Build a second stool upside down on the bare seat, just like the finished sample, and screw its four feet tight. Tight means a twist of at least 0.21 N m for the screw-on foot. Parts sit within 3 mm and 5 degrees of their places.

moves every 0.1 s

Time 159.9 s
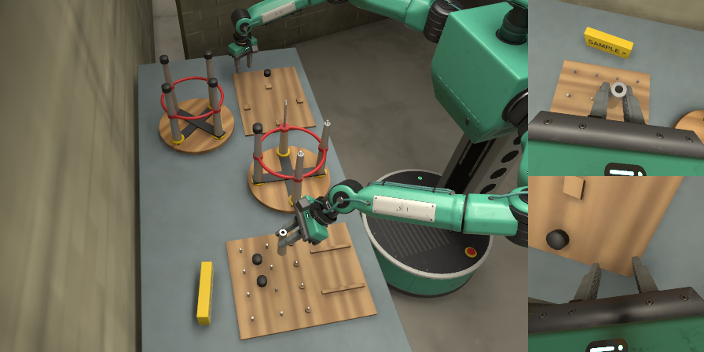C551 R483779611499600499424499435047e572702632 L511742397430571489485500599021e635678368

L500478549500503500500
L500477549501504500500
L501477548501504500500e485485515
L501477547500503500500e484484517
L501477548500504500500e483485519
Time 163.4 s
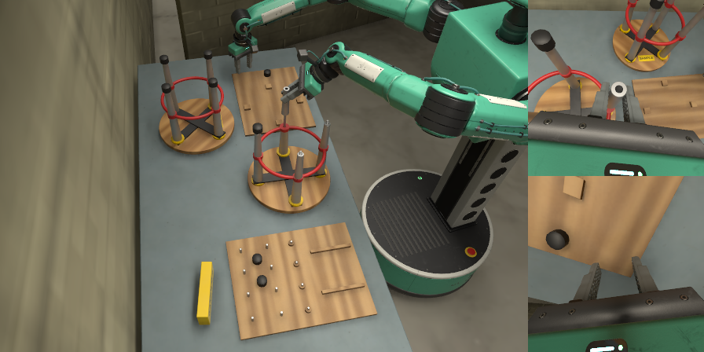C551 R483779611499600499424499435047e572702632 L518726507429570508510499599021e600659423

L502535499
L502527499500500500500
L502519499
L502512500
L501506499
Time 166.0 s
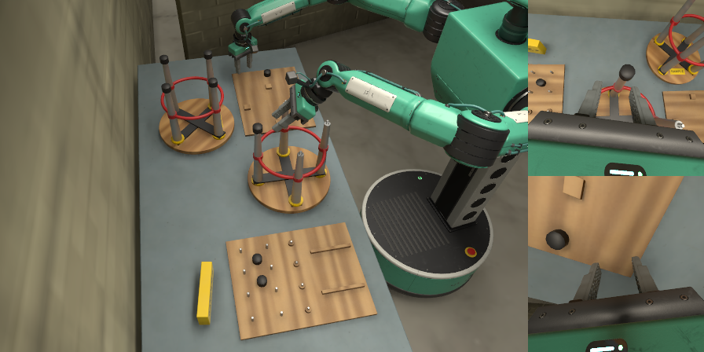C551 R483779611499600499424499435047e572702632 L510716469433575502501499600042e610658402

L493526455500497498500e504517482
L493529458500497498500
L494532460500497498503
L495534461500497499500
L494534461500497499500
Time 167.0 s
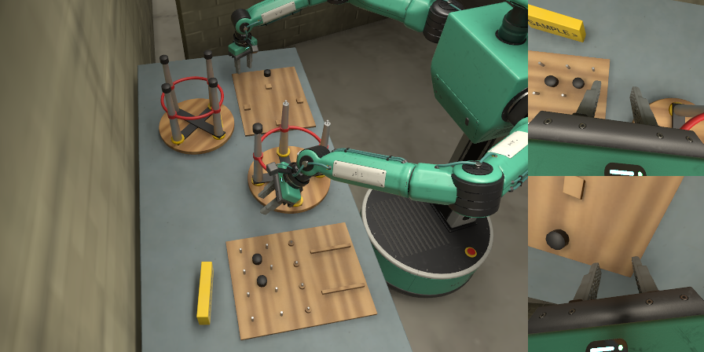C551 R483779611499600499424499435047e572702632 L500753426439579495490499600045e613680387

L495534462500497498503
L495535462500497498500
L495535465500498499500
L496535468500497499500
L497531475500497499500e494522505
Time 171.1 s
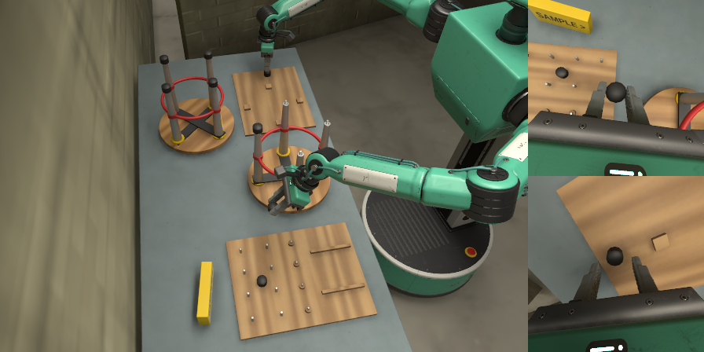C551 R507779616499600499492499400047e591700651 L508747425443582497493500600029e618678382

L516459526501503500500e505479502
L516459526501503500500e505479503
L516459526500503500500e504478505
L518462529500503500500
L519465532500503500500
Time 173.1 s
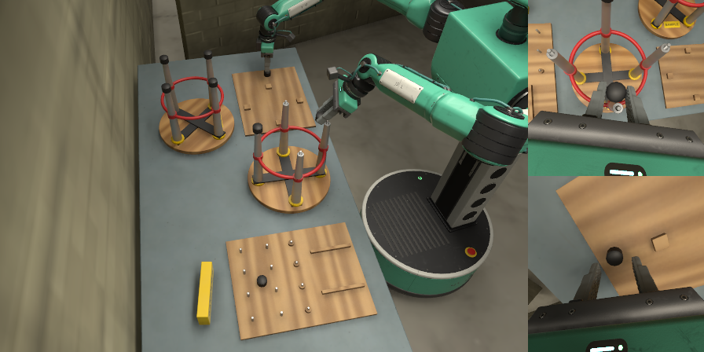C551 R507779616499600499492499400047e591700650 L543721482443582507510499599029e616652398

R501509500 L513501503
R501516500 L515501505
R501519500 L514502505
R501517500 L509504503
R501511500500500500460 L504505501
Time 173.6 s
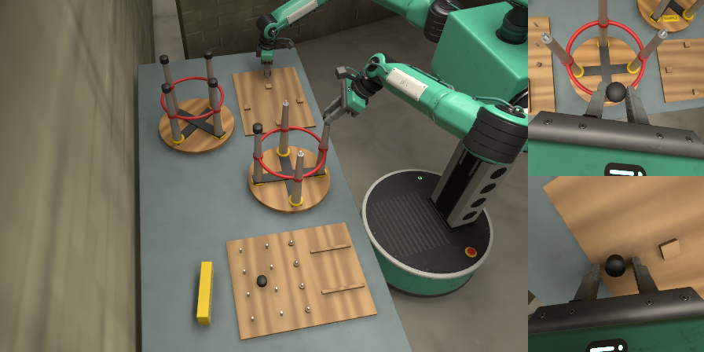C551 R507788616500600499492499400047e589702649 L549723485443582507510499599029e616652398

R501506499500500500460 L502506499
R501501499500500500460 L502506499
R501498499500500500471 L501506499
L501506500
hold
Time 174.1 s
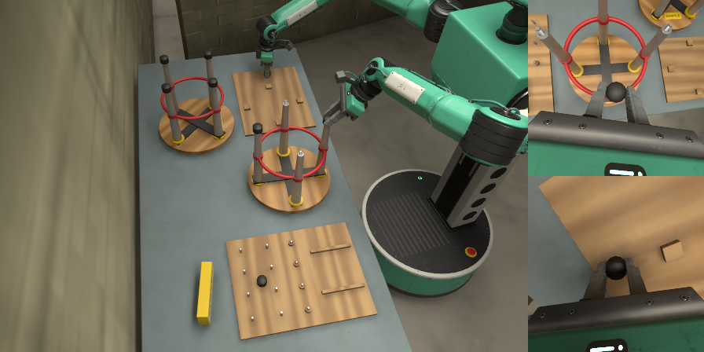C551 R507789616500600499492499400028e589703649 L549726485443582507510499599029e615653398

L502501499500500500500
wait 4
L502501499500500500515
hold
hold
hold
R501494500 L501494500
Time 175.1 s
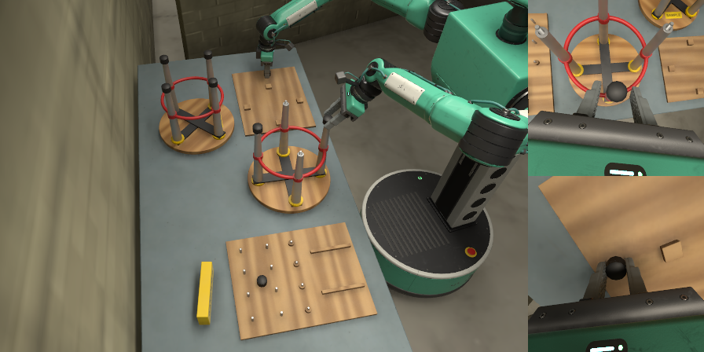C551 R507789616500600499492499400028e589703649 L550727484443582506510499599044e615654398

R501486499500499501500 L501486500
R502477491500496501500 L500477495500499500500e508489500
R503468479500493500500 L496470488500498500500
R504464469500491499500 L490470477500498500500
R504465461500490499500e489490492 L485478464500498500500
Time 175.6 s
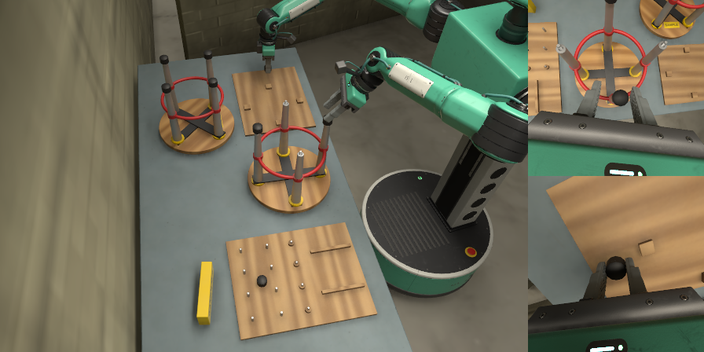C551 R507776608499600499502499400028e589700649 L547715480443582505508500600044e620649396

R504467457500490500500e487490488 L480487455500497500500
R505469456500490500500e486491487 L479496452500497500500
R505470456500490500500e484491485 L479503452500497500500
R505470456500491500500 L479509453500497501500
R505470456500491500500 L479515455500497501500
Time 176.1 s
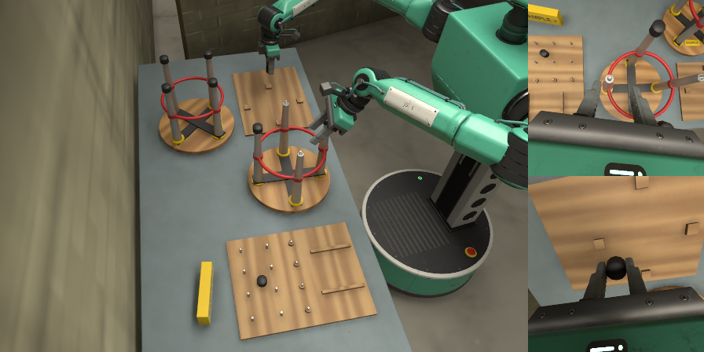C551 R509759584499600499520499402028e582694643 L534714455443582502503499600044e627655384

R505470456500490500500 L481521456500497500500
R505469455500490500500 L482526458500497500503e500518490
R505469455500490500500 L483529460500497501500
R505470455500490500500 L483531463500497501500
R505470456500491500500 L484533463500497500500
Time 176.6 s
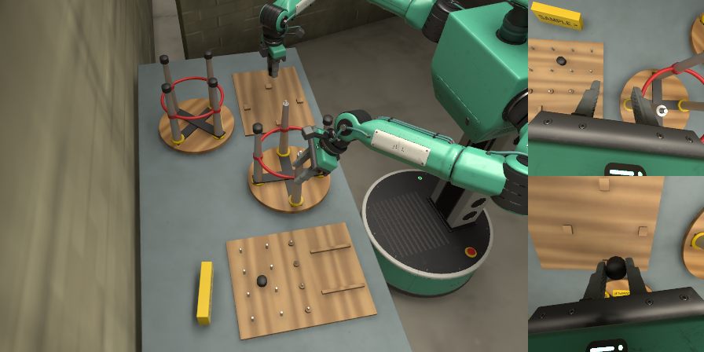C551 R511743560499600500539500408028e572689631 L523728433443582499497499600047e628666377

R505470456500491500500e482484470 L484534464499497500500
R505470455500490500500e483482468 L485534464500497501500
R505471455500490500500 L485533465500497501500
R505473454499490500500 L485533464500497500500e492521500
R505476453499490500500 L484534464500497500500e491520502
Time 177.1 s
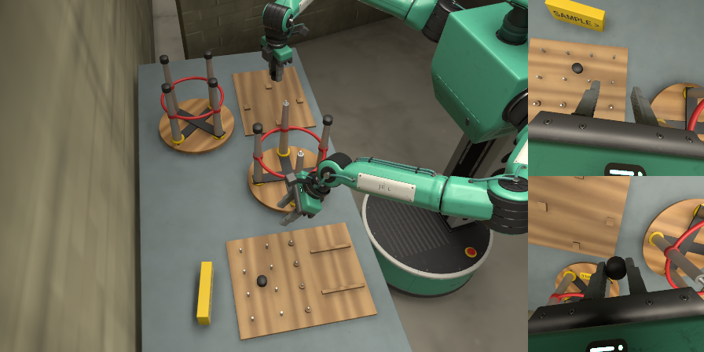C551 R513728535500600499555500417028e562680614 L513748413443582496492499600047e625678375

R505479452500490500500 L484533465500497501500
R506484452500490500500 L484533465500497501500
R506490452500490500500 L485534465500497500500
R505495459500492500500 L485535467
R504499471499495500500 L486534471499498501500
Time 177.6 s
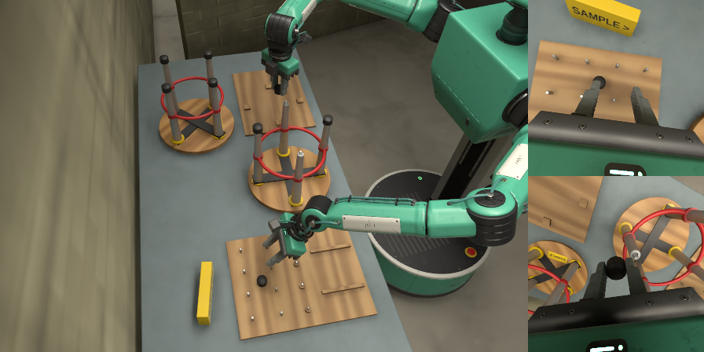C551 R515721509501600500569500428028e556676593 L503768394444582494487498599047e620692377

R502500484499497501500 L490530478499497501500e488524510
R501500495 L495522488e490516509
L498512495
L500504499500499500500
hold
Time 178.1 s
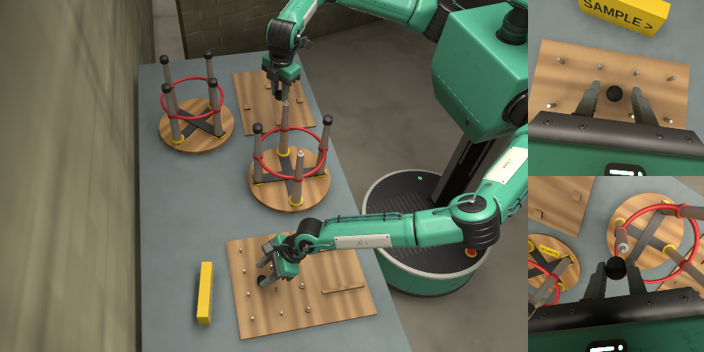C551 R515721505500600499571500430028e555676589 L499779387444582492484499599047e617699380

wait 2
L501499501
L501499502
R501500502
L501498502
hold
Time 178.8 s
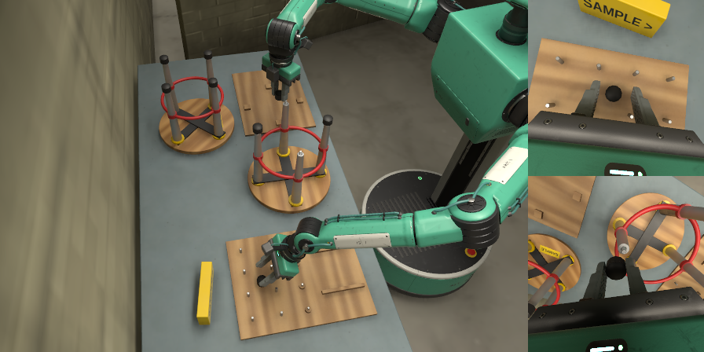C551 R515721505500600499571500430028e555676590 L499779387444582492484499599047e617699380

hold
hold
R508500501 L501504500
R515501501500500499500 L501509500
R514503500 L501516501
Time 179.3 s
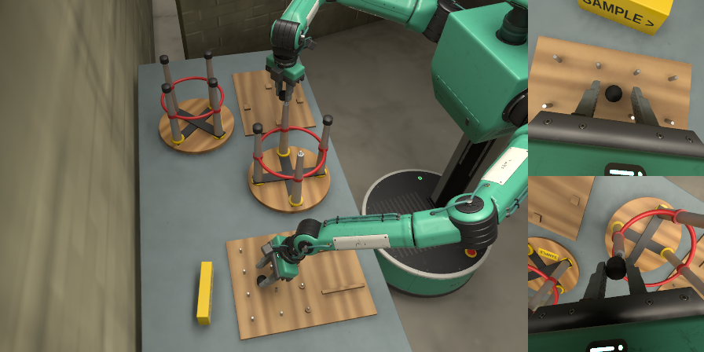C551 R519722505500600499571499430028e555677591 L499782387444582492484499599047e617700380

R509505500e500499499 L501520501
R504506500e500500499 L501518501
R502506501 L502512500500500501460
R501507501 L501505501500500501460
R501507501 L502500501499500500461
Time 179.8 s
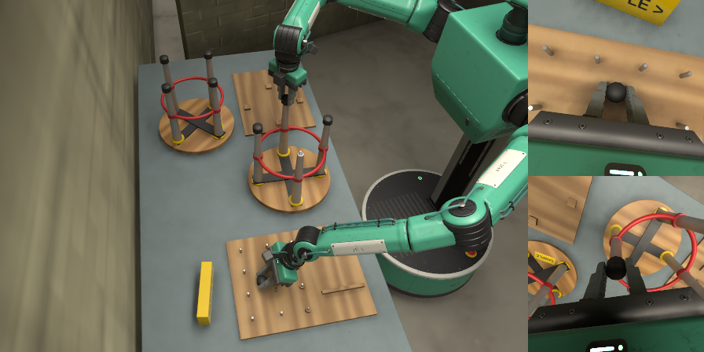C551 R520726505501600499571499430028e555677592 L499789387443582492484499599029e616705381

hold
R501501501 L501499501500500500500
hold
hold
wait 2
L501490501
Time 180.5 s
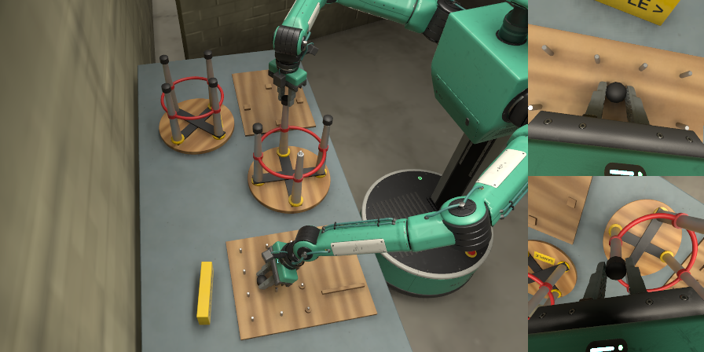C551 R520726505501600499571499430028e555678592 L499789387443582491484499599029e615705382

L502480504500501500500
L504468511500502500500e503481496
L507460520500503500500e505474495
L509457528500504500500e506474495
L510458532500504500500e505475497
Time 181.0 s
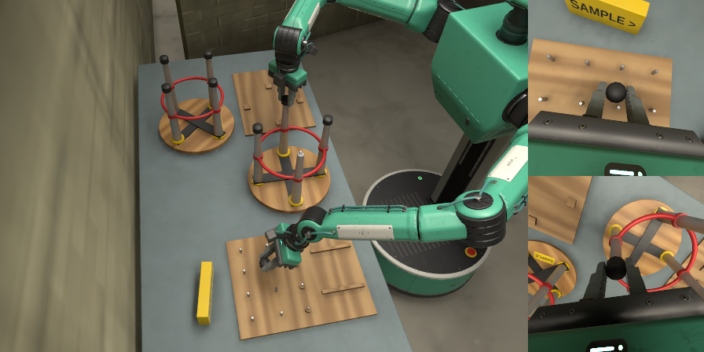C551 R520726505501600499571499430028e555678592 L502772395443582494488499599029e619693378

L511459534500504499500
L511460535500504499500
L511461536500504500500
L511460536500504500500
L511460536500504500500e501477505
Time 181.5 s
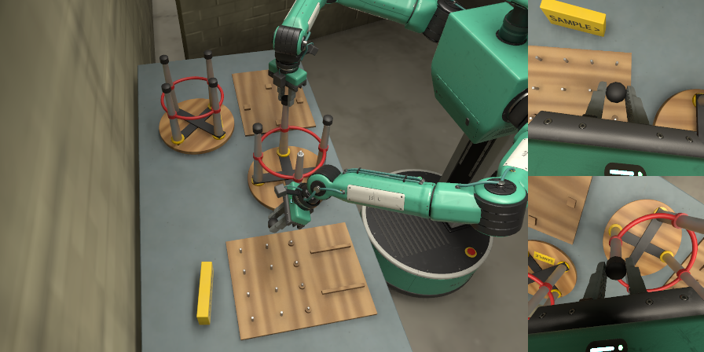C551 R520726505501600499571499430028e555678592 L508750414442582498495500600029e622680377

L511461536501504500500e499477507
L511461536501504499500
L512462537500504499500
L512463539500505500500
L512466540500505500500e496481512
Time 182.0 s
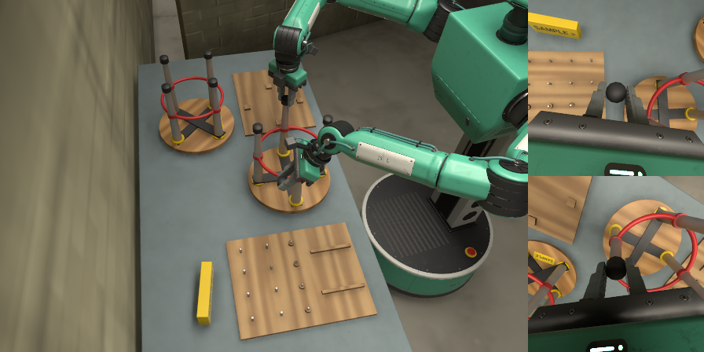C551 R520726505501600499571499430028e555678592 L514730433443582503504499600029e623668381

L513472541500504500500e495481514
L513479541500504500500
L511489533500503500500
L507496523500502500500
L504500511
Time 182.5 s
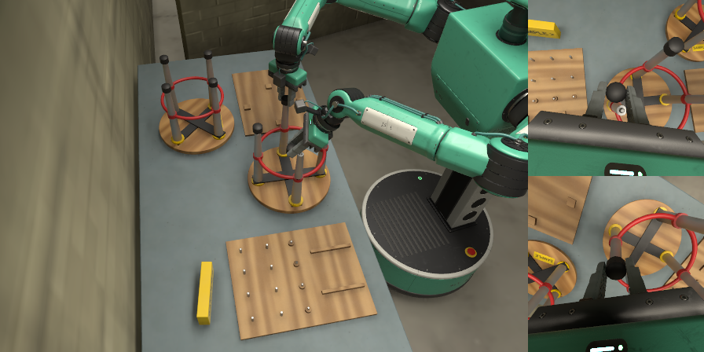C551 R520726505501600499571499430028e555678591 L520721452443582506510500600029e621661386

L502500504
hold
hold
L507500502
L513501504
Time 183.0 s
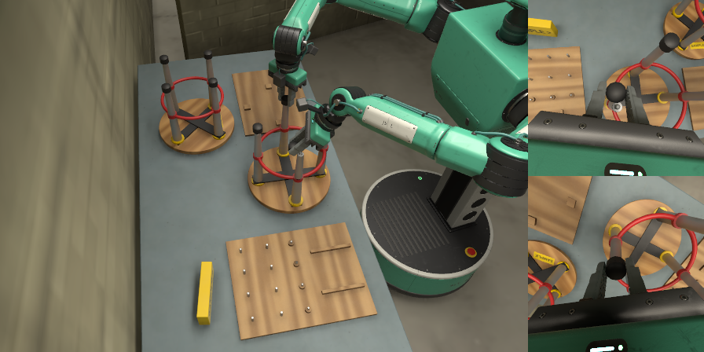C551 R520726505501600499571499430028e555678592 L523721453443582506510499599029e621661386

L515502505
L514503506
L510504504
L504505502e499500501
L501506501
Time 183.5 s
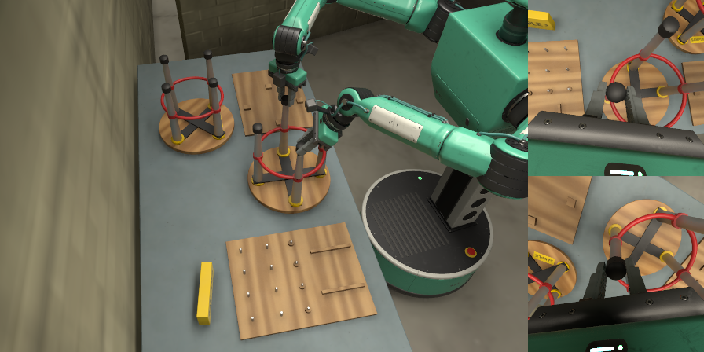C551 R520726505501600499571499430028e555678592 L527724455443582506510499599029e622660385

L501506501
L501506500
L501506500
hold
hold
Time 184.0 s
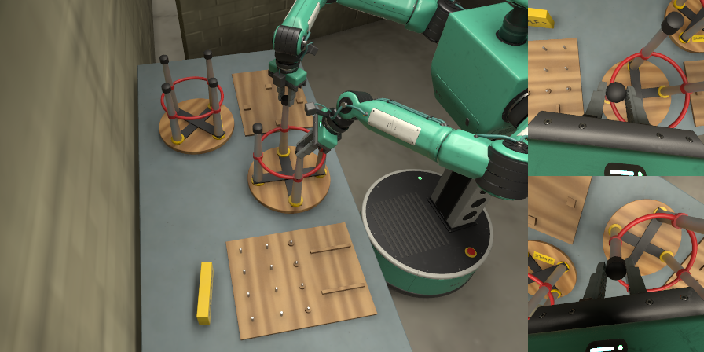C551 R520726505501600499571499430028e555678592 L527726455443582506510499600029e622662385

L501501501500500500517
hold
hold
L501498500
hold
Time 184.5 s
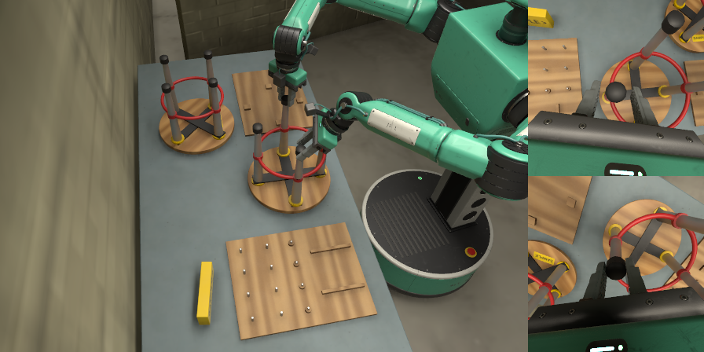C551 R520726505501600499571499430028e555678592 L527726455443582506510499600046e622662385

L501499500500499497500
L501500500500498494500
L501501500499496490500
L502501500499495486500
L502500501500495484500
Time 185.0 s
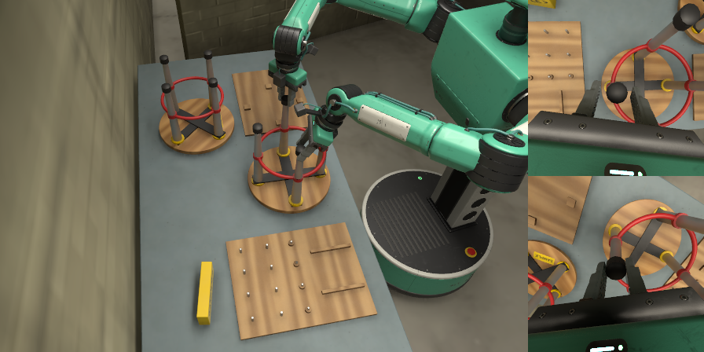C551 R520726505501600499571499430028e555678592 L528727455459591502504499600046e618661389

L502500501500494483500e483500519
L502500500500494482500
L503499501501494482500
L503500500501494483500
L502499500501494485500
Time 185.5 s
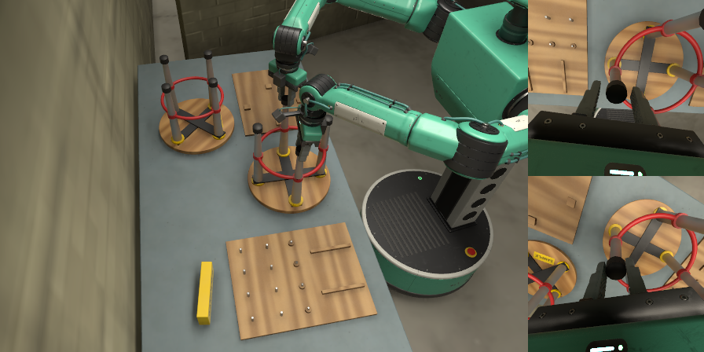C551 R520726505501600499571499430028e555678592 L528728455490600500492499600046e610663399

L502499501501495489500
L502499501501497492500
hold
L501499500
hold
L501499500
hold
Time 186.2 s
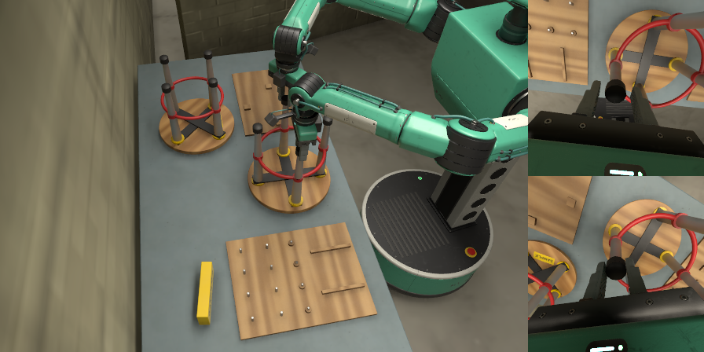C551 R520726505501600499571499430028e555678592 L528727455500600501488499599046e606665403

hold
L501499499
Le499499503
hold
L500499500
hold
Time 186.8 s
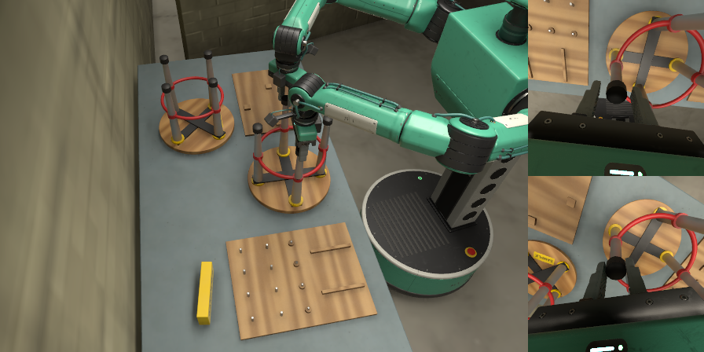C551 R520726505501600499571499430028e555678592 L528727454500600501488499599046e607664403

hold
L502500501500497500500
L502500501500494500495
L501499501500490500500
L500499500500487500500
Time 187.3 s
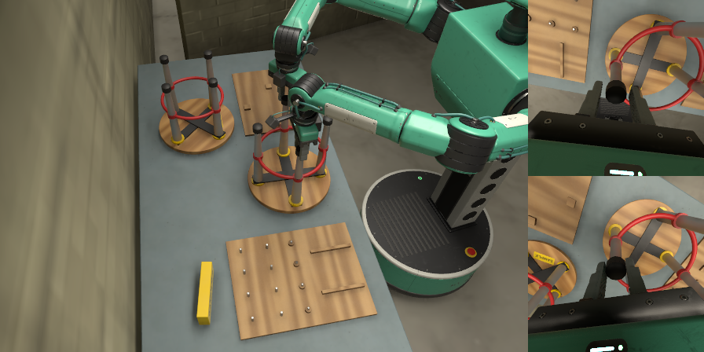C551 R520726505501600499571499430028e555678592 L528728455500600501477499597041e607664403

L500499500500489500500
L501499500500489500500
L501499500500474500500e499495505
L501500500500457500500
L501499501500449500500e500490508
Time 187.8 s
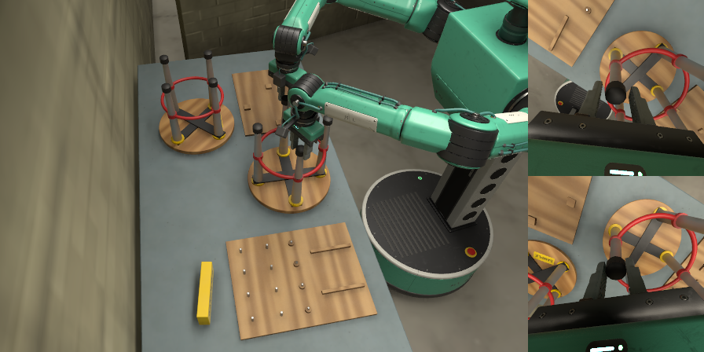C551 R520726505501600499571499430028e555678592 L528728455500600501431500572041e607662404

L501499501500447500500
L501498501500446500500e500491508
L501499500500446500500
L501499500500447500500e500491509
L501499500500447500500
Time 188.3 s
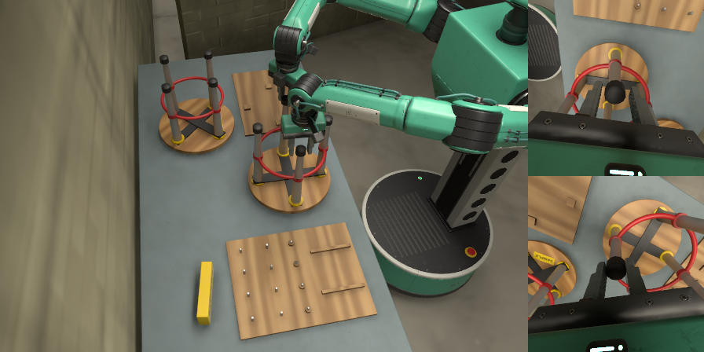C551 R520726505501600499571499430028e555678592 L528728455500600501402500479041e608655408

L501498500500447500500e500490511
L501499500500447500500e498497506
L501499500500447500500
L501500500500447500500e497505500
L501499501500447500500
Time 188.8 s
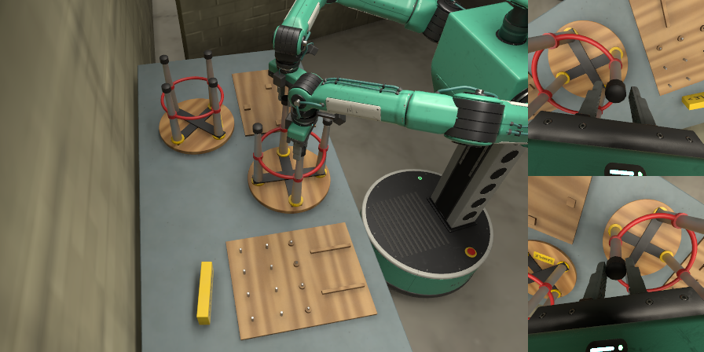C551 R520726505501600499571499430028e555678592 L528728455500600500467500406041e609652410

L501499500500446500500e497505500
L502499500500447500500
L502500500501447500500e498502502
L501499501500447500500
L501498500500446500500e497503501
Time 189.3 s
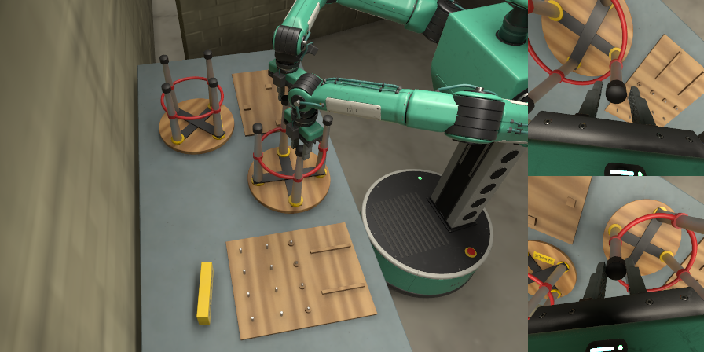C551 R520726505501600499571499430028e555678592 L528728455500600500563500422041e609652411

L501498500500447500500
L501500499500447500500e497505499
L501499501500447500500
L501499500500447500500e498504500
L501499501500447501500
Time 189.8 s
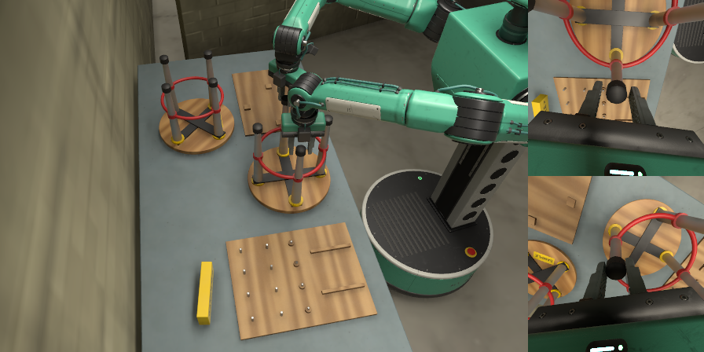C551 R520726505501600499571499430028e555678592 L528728455501600501599499512041e608652411

L501500500500450501500
L501499500500469500500
hold
L501499500500499500500
L501499500500500500460
